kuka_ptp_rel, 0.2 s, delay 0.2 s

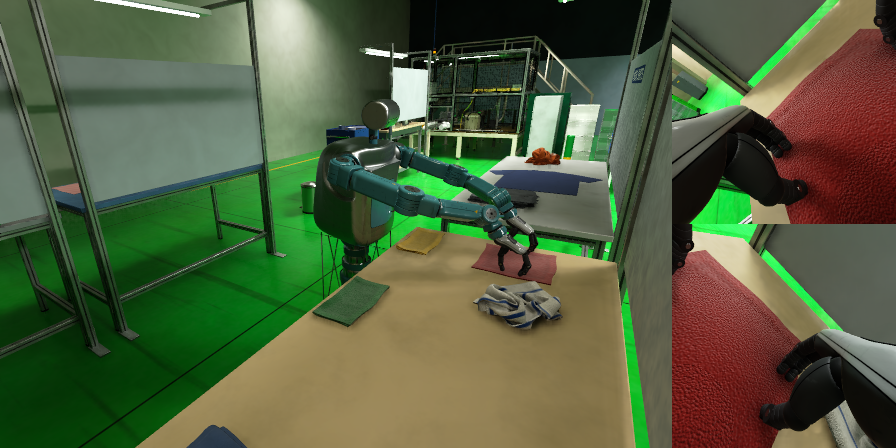R joints 87 7 -92 46 54 -51 50, 709 -78 818, 0 0 -100, 100 3 0, 44, tips 15 17 124, 21 76 125, 4 76 125. L joints 82 15 -82 55 45 -57 52, 702 126 818, 0 0 -100, -100 -4 0, 43, tips 15 -18 124, 21 -76 126, 4 -76 125. Torso joints 248. Base. Camera 877 -1388 1435, -55 76 -34, 82 57 -3

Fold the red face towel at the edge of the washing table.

R: PTP_REL {A1 -0.17, A2 -0.07, A3 -0.01, A4 -0.10, A5 -0.15, A6 0.13, A7 0.08}
R: GRIP(44.3)
R: SET_thumb({thumb_x -0.3, thumb_y 0.3, thumb_z 1.0})
R: SET_index({index_x -1.1, index_y -0.3, index_z 0.0})
L: PTP_REL {A1 -0.11, A2 0.09, A3 -0.02, A4 0.07, A5 -0.07, A6 0.08, A7 0.05}
L: GRIP(44.7)
L: SET_middle({middle_x 0.0, middle_y -1.1, middle_z 0.6})
